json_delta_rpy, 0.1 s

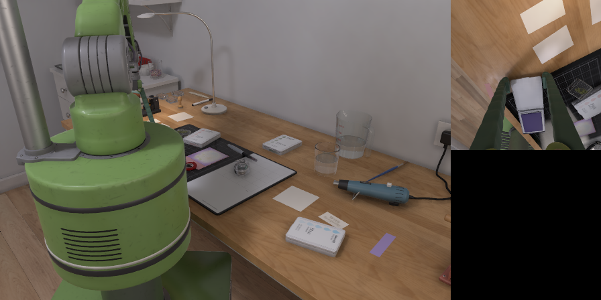R 679 127 774, -10 -4 -99, 40 -91 0, 100. Camera -719 -315 1385, 90 6 -44, 6 -100 -2

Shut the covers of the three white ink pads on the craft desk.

{"arm": {"grip": 0.66}}
